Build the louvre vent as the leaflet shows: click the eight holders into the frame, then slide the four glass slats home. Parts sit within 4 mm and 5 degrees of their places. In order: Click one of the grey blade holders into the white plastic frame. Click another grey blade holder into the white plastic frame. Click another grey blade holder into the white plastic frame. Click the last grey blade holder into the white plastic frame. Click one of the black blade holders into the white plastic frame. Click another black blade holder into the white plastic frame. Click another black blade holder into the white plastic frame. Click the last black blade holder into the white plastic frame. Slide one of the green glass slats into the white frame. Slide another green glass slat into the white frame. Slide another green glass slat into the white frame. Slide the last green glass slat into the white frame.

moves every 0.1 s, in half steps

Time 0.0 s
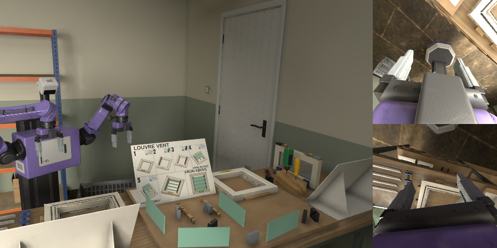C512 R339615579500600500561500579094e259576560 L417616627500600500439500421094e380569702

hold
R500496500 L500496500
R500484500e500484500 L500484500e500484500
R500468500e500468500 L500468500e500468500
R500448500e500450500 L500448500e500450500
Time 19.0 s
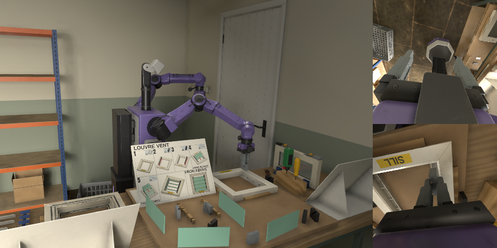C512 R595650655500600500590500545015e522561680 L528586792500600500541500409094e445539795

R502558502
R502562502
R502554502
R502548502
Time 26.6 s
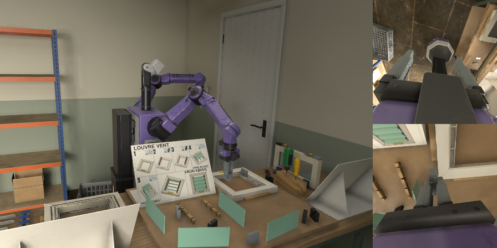C512 R559637585500600499585500553015e520546650 L528587792500600500541500409094e445539795

R591508632500506500500
R591508630502506500500e506522568
R591508630e509526563
R591510630502506500500
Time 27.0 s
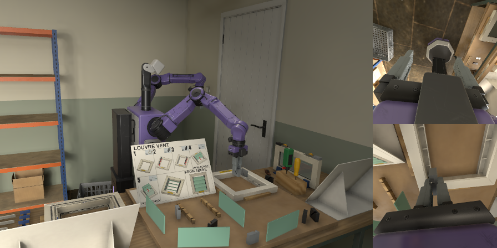C512 R573638604500600499587501550015e522549661 L528586792500600500541500409094e445540795

R593508630
R593510630500506498500
R591512630e515538541
R589522627500506498500e520546538
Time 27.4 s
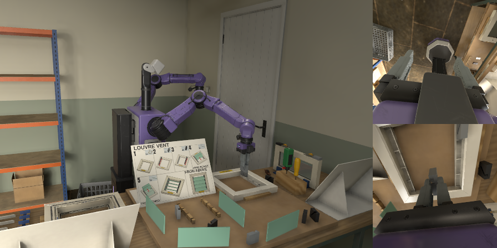C512 R589640627500600499588501547015e523554669 L528586792500600500541500409094e445539795

R586530623e525552531
R568542599e525550521
R549548569502504498500e522544514
R528538539e515530507
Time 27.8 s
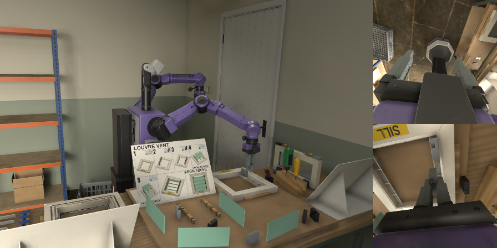C512 R600646642500600499589501545015e527562673 L528587792500600500541500409094e445540795

hold
R503508505500500500500
hold
hold
hold
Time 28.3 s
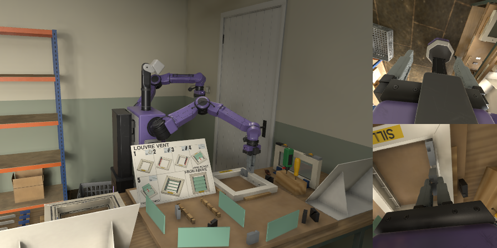C512 R601648643500600500589500545015e528564673 L528586792500600500541500409094e445540795

R500510498
R500522498
R500544498502500500500
R500560500
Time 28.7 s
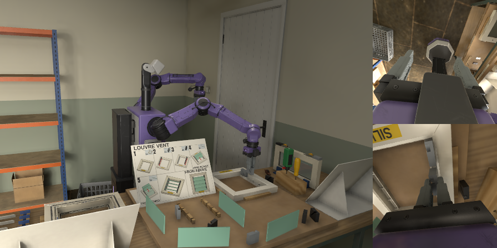C512 R601652643500600500589500545015e529565673 L528586792500600500541500409094e445540795

R500562500
R502554500500500498500
R502548500
R500544502
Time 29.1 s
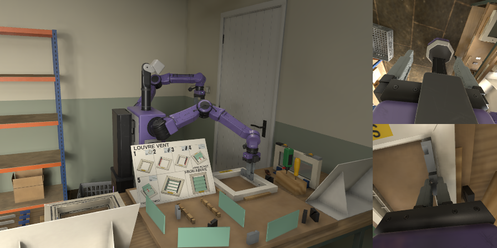C512 R601660643500600501589500545015e531569672 L528586792500600500541500409094e445540795

R500536500
hold
hold
hold
R500512500
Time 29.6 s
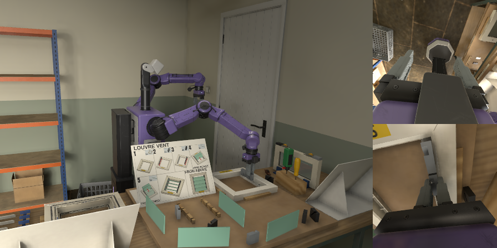C512 R601661643501600500589499545015e532570672 L527586792500600500541500409094e445540795

R500502500500500502514
R500500500
hold
hold
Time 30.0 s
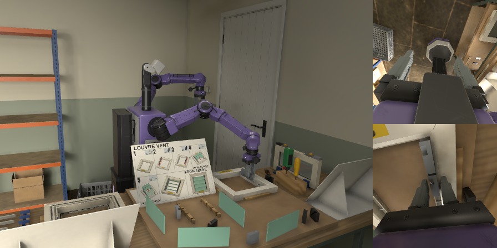C512 R602662643500600500589500545029e531570672 L529587792500600500541500409094e445540795

R496488499500500500500
R496470497e493488505
R492448488e485472503
R468434464500502500500e475454504
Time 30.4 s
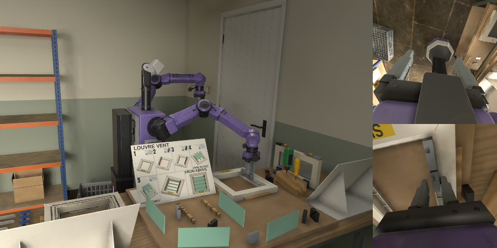C512 R601658642500600500589500545029e531568673 L528586792500600500541500409094e445540795

R436434436500504500507e466438498
R410448409e465436492
R396466396500506500500e468442484
R392484390500506502500e476452477
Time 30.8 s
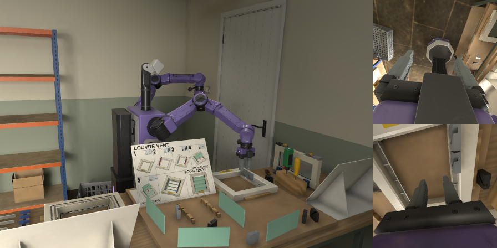C512 R588649629501600500590499543036e526559672 L528586792500600500541500409094e445539795

R390494387500506502500e481458472
R390500387500506502500e486464465
R388500387500506502500e489468459
R388500387500506502500e492472454
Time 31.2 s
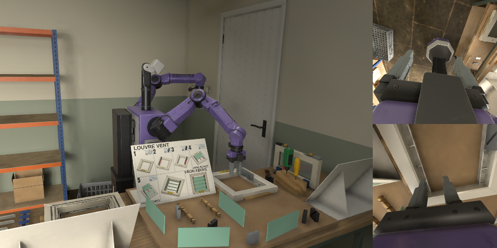C512 R573649614501600500592499540036e523553667 L528587792500600500541500409094e445539795

R388500387500506502500e495476450
R390500387500506500500e496478444
R390502387500506500500e497482438
R390500387500506500500
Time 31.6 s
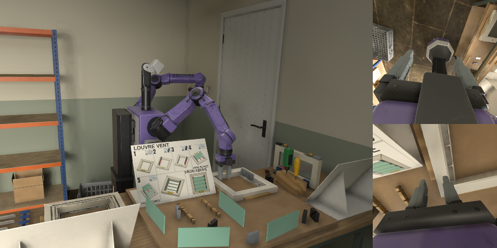C512 R554648595501600501593499537036e522549659 L528587792500600500541500409094e445540795

R388500387500506502500
R388500387498506502500
R390500387498506502500e498496418
R390502387498506502500e496500416
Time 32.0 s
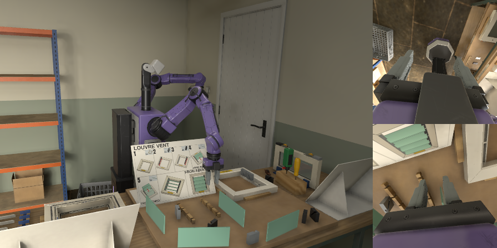C512 R537648578500600501594499534036e520547647 L528586792500600500541500409094e445540795

R390502387498506502500e493504411
R390500387498506500500e488508407
R390500387500506500500
R390502385500506500500
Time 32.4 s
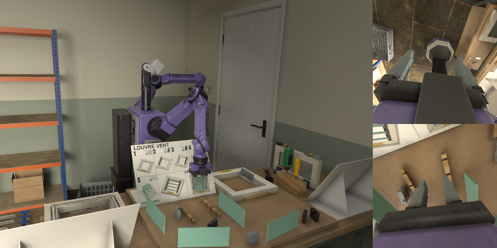C512 R520649560501600501595499531036e519547632 L528587792500600500541500409094e445540795

R390506387500506502500
R392518388498506502500
R397530394498506502500
R417544416e479542411
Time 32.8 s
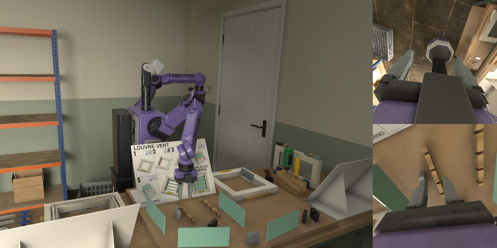C512 R506651546500600501596499528036e514551616 L528586792500600500541500409094e445540795

R443548441
R469538468
R488522486498502500500
hold
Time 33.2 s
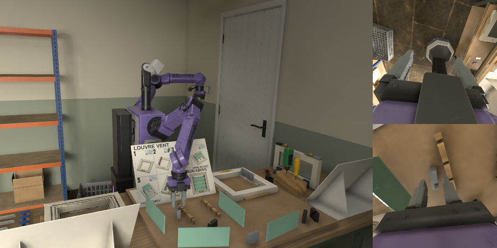C512 R498657538500600501596500527036e512556607 L528586792500600500541500409094e445539795

hold
hold
hold
R500518498500504500500
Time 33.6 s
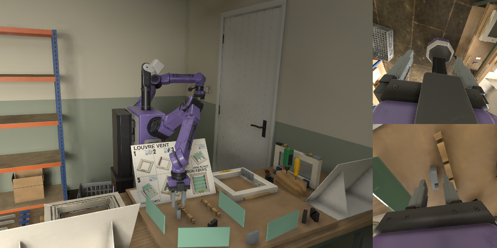C512 R498657538500600500596500527036e512556607 L528586792500600500541500409094e445539795

R498532500500508500500
R498536500
R498528500500506500500
hold
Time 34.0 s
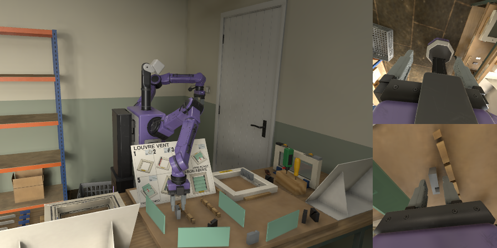C512 R498662538500600500597500523036e512558605 L528586792500600500541500409094e445539795

hold
R500502502
R500500502500500500464
hold
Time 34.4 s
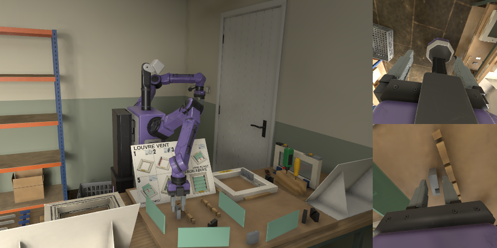C512 R498663538500600500597500523018e512558605 L528586792500600500541500409094e445539795

R500500500
hold
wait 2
R502474502500498500500
R509448508500492500500
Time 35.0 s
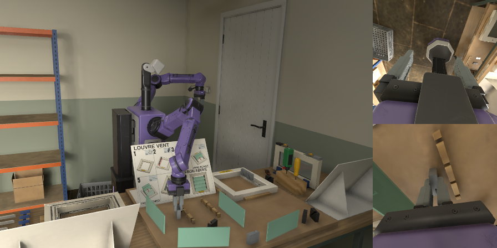C512 R498661538500600500597500523015e512558605 L528586792500600500541500409094e445539795

R534430528498470500500
R562432554500446500500
R586448576500424500500e516452584
R599466586500412502500
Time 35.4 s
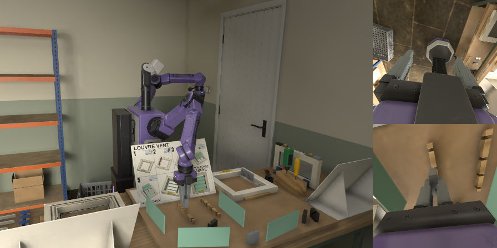C512 R507651546500600499587500549015e513551614 L528586792500600500541500409094e445539795

R604478591500406502500
R606486592502404500500
R606486592502404500500
R606486592502404500500e501476565
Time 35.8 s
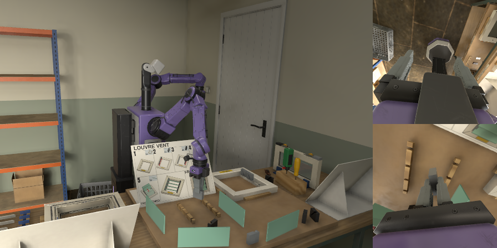C512 R523649559500600500553500585015e515545626 L528586792500600500541500409094e445539795

R605486594500406500500
R605486594500406500500
R607488594500406500500
R606486592502404500500
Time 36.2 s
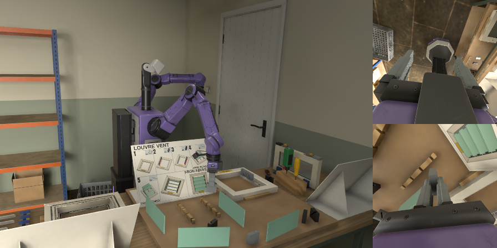C512 R540647574500600499505501600015e514542636 L528587792500600500541500409094e445539795

R606486592502404500500e499492538
R606486592502404500500e500496535
R606488592500406500500e505500531
R608488592500406500500e506502525
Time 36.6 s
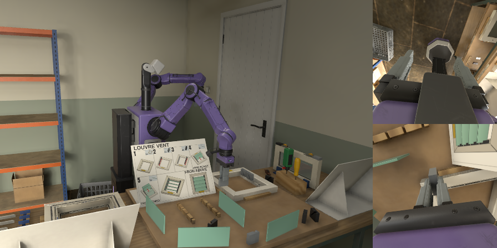C512 R556645588499600499455500589015e515542641 L528587792500600500541500409094e445539795

R606486592500406500500e507506519
R606486592502406500500e512508514
R606486592502406498500e514512511
R606486592502406498500
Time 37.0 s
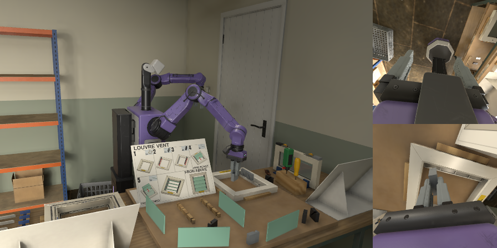C512 R571643600499600499421500562015e516543644 L528586792500600500541500409094e445539795

R606488592502406498500
R606488592500406500500
R606490592500406500500
R606494592500406500500
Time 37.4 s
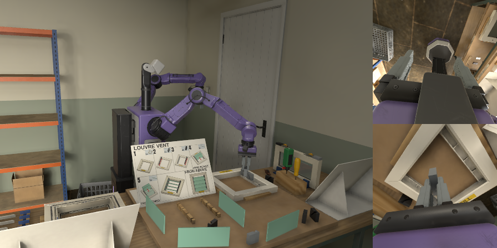C512 R589641615499600499400499509015e520547645 L528586792500600500541500409094e445539795

R606508592502406498500e548554502
R602522589502408498500
R583538573502426498500
R560544553500446498500
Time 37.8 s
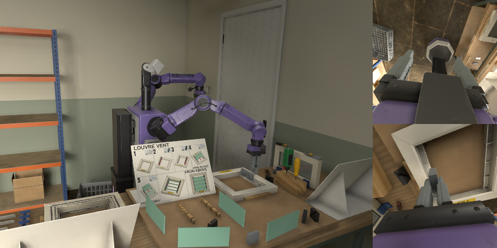C512 R603644627499600500406499467015e528556645 L528586792500600500541500409094e444539795

R534536528500470498500
R514522513
hold
hold
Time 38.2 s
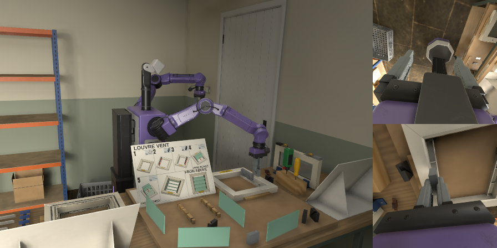C512 R607648631500600500411500455015e531560645 L528586792500600500541500409094e445539795

hold
R500500500
hold
R500510500
R500522500502502500500
R500544500
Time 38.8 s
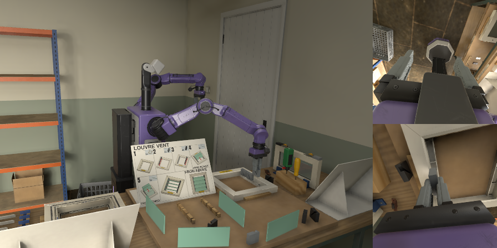C512 R607649631500600500411499455015e532561645 L528586792500600500541500409094e445539795

R500558500
R500562500
R500554502
R502548502
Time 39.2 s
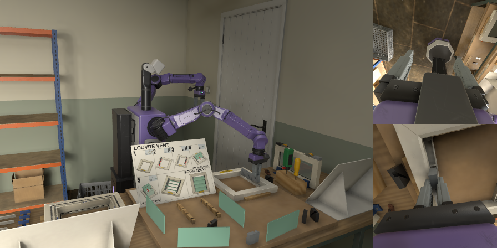C512 R607658631499600500410499456015e534565645 L528587792500600500541500409094e445539795

R502544502
R500536502
hold
hold
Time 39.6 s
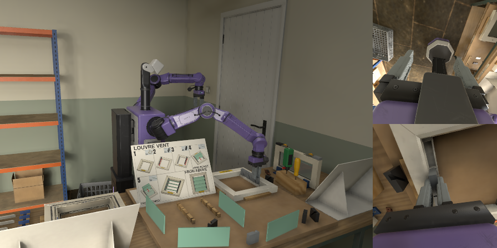C512 R607661631501600500410500456015e535567645 L527586792500600500541500409094e445539795

hold
R500528500
R500532502
hold
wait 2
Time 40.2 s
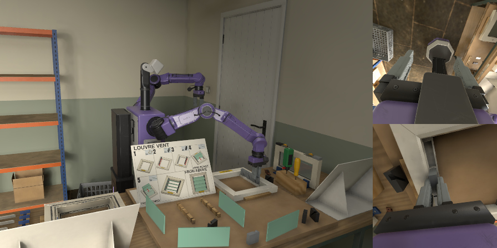C512 R607661631501600500410501456015e535568645 L527586792500600500541500409094e445539795

R500516502
R500504502501500504514
R500500502
hold
